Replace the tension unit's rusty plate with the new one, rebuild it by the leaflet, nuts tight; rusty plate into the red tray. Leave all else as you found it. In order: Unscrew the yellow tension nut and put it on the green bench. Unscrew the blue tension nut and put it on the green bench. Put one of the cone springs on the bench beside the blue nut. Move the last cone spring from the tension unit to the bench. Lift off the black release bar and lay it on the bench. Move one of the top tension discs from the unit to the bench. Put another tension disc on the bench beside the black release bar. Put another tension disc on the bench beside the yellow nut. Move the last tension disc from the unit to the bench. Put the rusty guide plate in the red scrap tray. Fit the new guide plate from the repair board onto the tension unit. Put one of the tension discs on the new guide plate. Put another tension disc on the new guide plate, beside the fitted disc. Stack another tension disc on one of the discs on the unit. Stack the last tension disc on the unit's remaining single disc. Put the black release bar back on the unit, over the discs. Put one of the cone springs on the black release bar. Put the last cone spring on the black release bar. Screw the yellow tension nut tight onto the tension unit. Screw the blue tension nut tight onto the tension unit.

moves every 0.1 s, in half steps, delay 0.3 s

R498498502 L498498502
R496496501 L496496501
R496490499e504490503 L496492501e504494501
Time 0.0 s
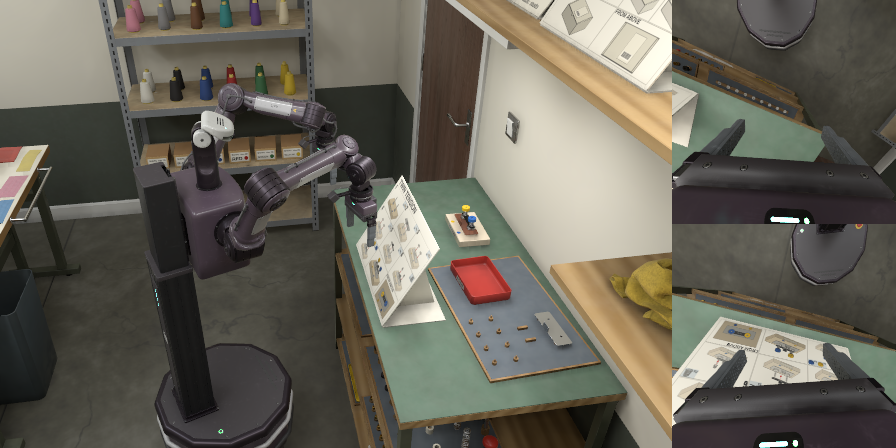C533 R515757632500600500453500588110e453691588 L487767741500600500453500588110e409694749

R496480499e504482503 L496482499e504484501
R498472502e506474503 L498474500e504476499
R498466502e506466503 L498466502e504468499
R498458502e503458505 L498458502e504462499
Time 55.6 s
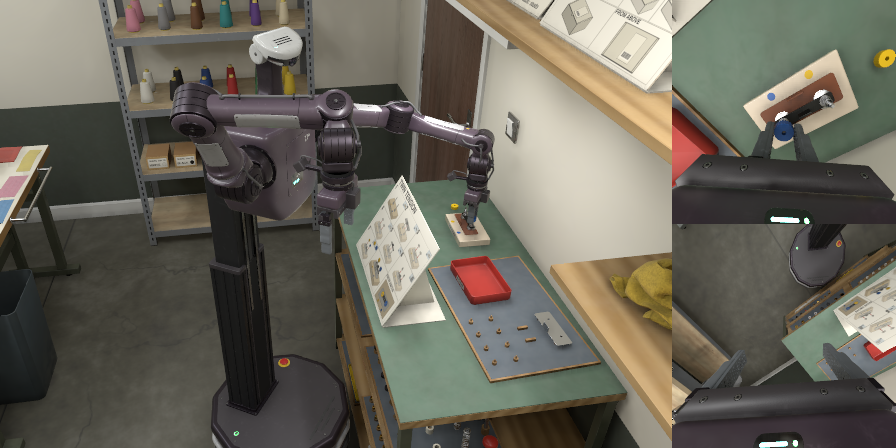C533 R499685526500600500539500592110e425620547 L614788700500600500538500593027e546700721

L499498498500392500510
L497498500499434498506
L497498500499478498500
hold
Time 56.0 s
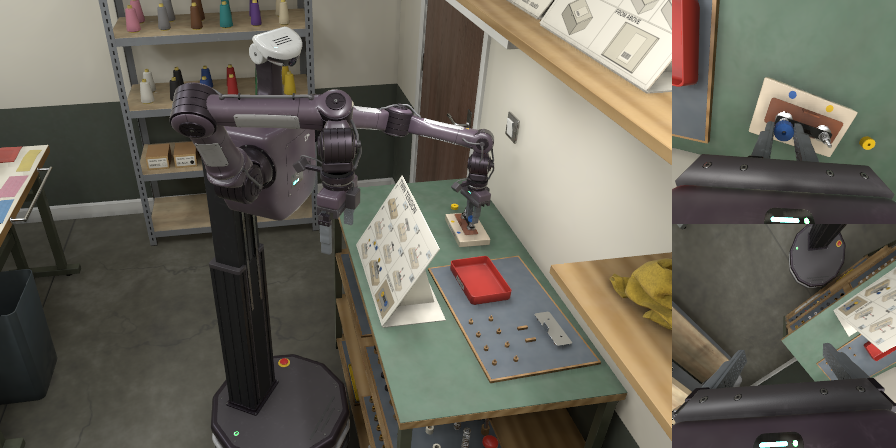C533 R498685526500600500539500592110e425620547 L614788700500600500444500583027e546703720

hold
hold
hold
hold
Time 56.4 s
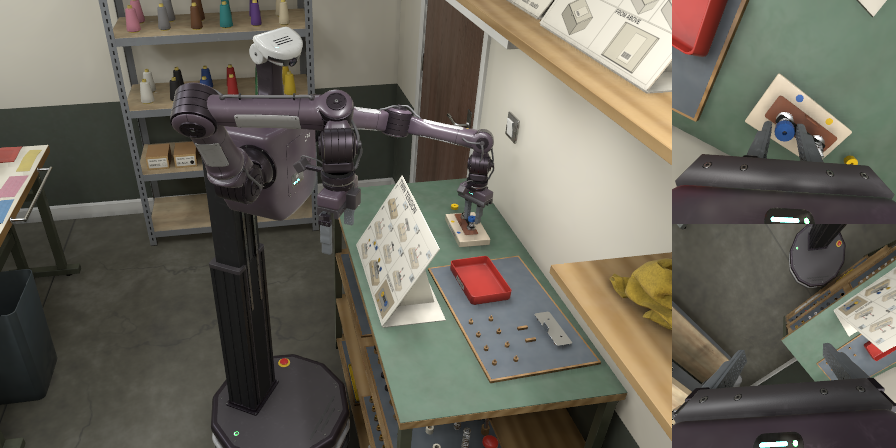C533 R499685526500600500539500592110e425620547 L614788700500600500436500577033e545704721

L497498500500548500500
L497498500500598500500
L496496498500614500500e508484493
L496496498502616499500
L497498500502616499500
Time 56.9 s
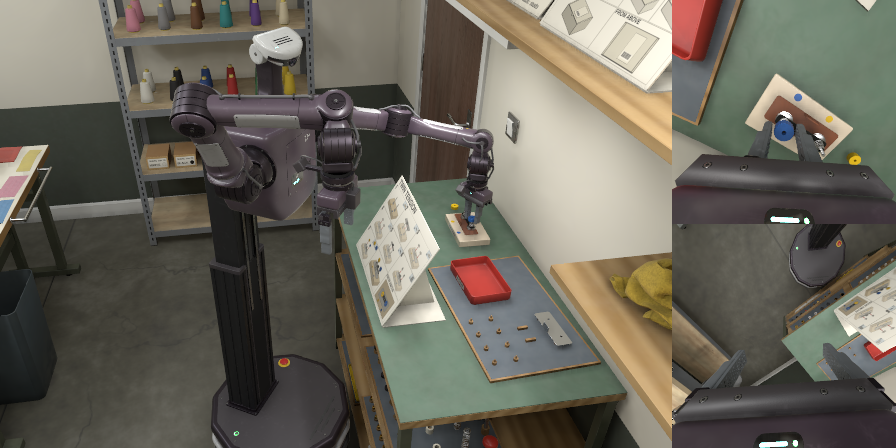C533 R498685526500600500539500592110e425620547 L614788700500600500449500586033e545704721

L497498500500616500500
L497498500500616500500
L496498498500616500500
L496498498500614500500
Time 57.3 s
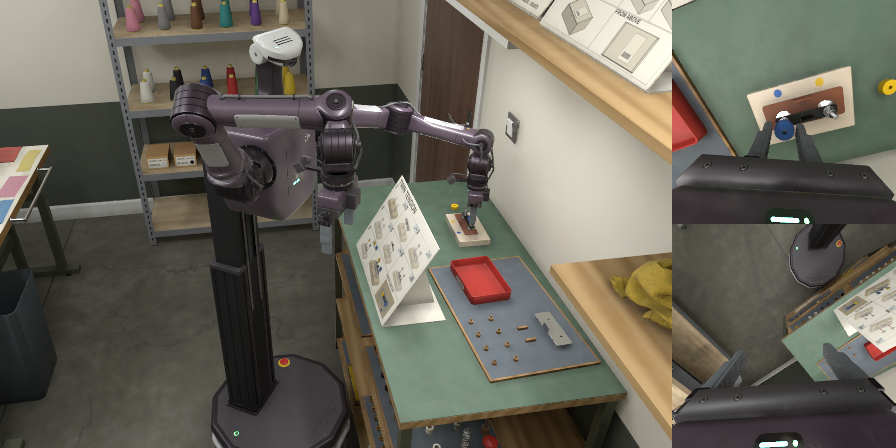C533 R498685526500600500539500592110e425620547 L614788700500600500544500590033e546700721

L497496500500614500500e506484492
L496498501500616500500
L497498500500616500500
L497498500500616500500
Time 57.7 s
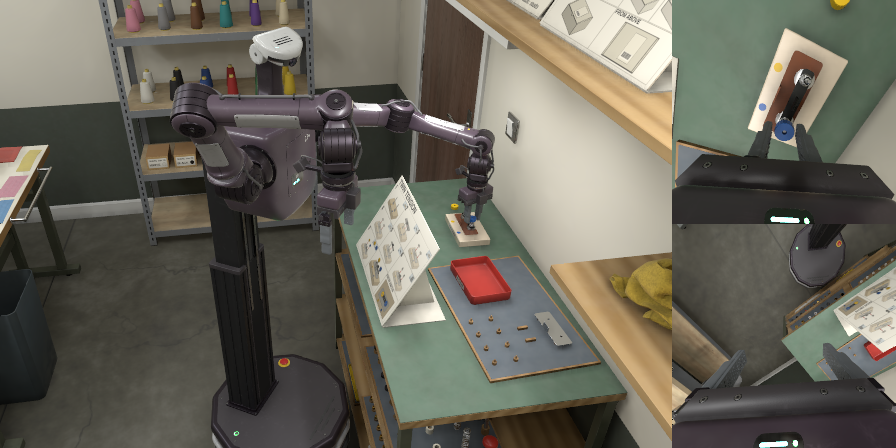C533 R499685526500600500539500592110e425620547 L614788700500600500597500523033e547697721

L497498500499614498500
L497498500499614498500
L496498501500616500500
L497496500500616500500e509480486
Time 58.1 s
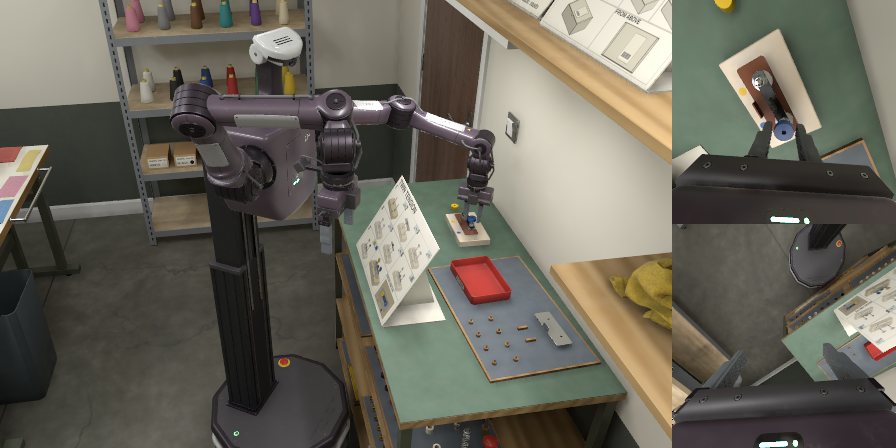C533 R499685526500600500539500592110e425620547 L614788700500600500579500439033e547695721

L496496498500614500500
L499496498499616498500
L497498500499616498500
L497498500500614500500
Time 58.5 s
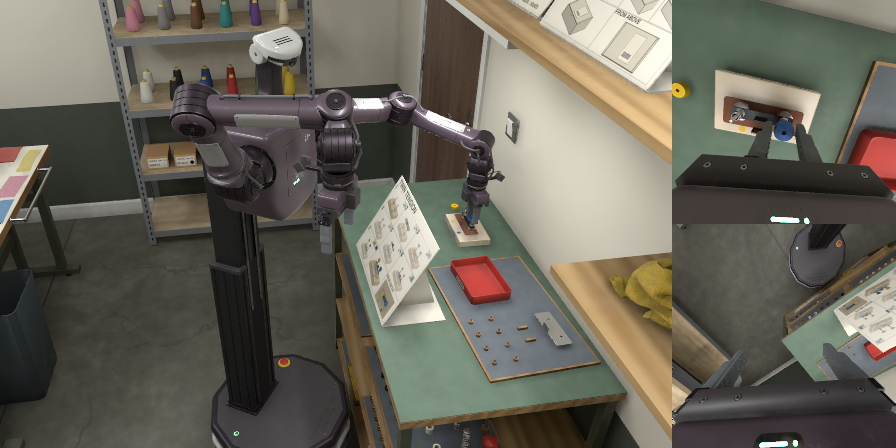C533 R498685526500600500539500592110e425620547 L614788700499600500515500401033e548692720

L497498500500616500500
L496498498500616500500
L497498500500606500488
L496498501500566500500
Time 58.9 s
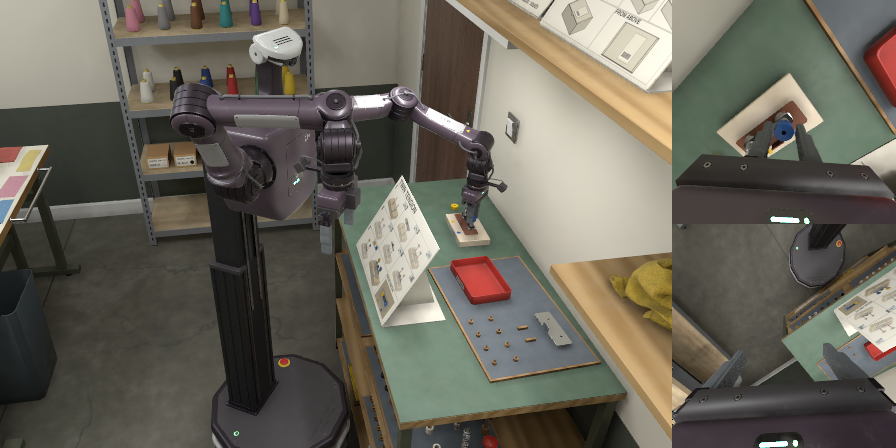C533 R498685526500600500539500592110e425620547 L614788700500600500433500426033e549688720

hold
hold
L497498500499500498500
hold
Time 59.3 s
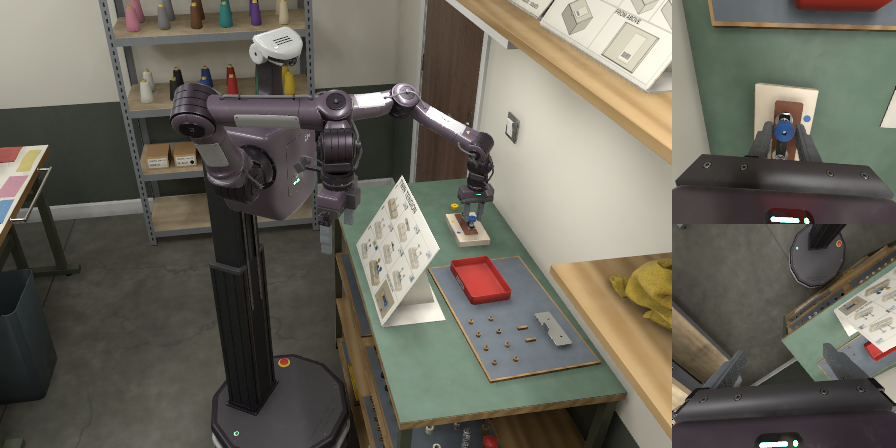C533 R499685526500600500539500592110e425620547 L614788700500600500401500489033e549685719

L497498500500492500500
L497498500500450500500
L497498500500408500500
L497498500500388500500
